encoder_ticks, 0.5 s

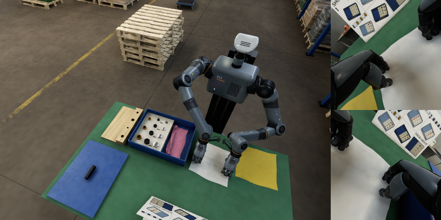R joints 100 28 -114 87 -116 46 -87, 545 32 858, -6 -1 -100, 99 9 -6, 26, tips 17 25 124, 25 68 125, 6 68 124, -14 68 121. L joints 10 41 -33 117 15 -77 51, 528 206 858, -6 -1 -100, -99 -9 6, 26, tips 17 -25 124, 25 -68 125, 6 -68 125, -15 -68 121. Torso joints 683. Base. Camera 1149 79 1985, -58 -31 -76, -51 86 3
3182,2367,752,3036,729,2567,1060,26,17,25,124,25,68,125,6,68,124,-14,68,121,2160,2520,1674,3381,2215,1176,2633,26,17,-25,124,25,-68,125,6,-68,125,-15,-68,121,683,0,0,2048

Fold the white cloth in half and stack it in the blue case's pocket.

3185,2370,751,3057,721,2575,1078,26,17,25,124,25,67,125,6,68,124,-15,68,121,2150,2523,1673,3392,2213,1172,2635,26,17,-26,124,25,-69,125,6,-68,125,-15,-68,121,683,0,0,2048
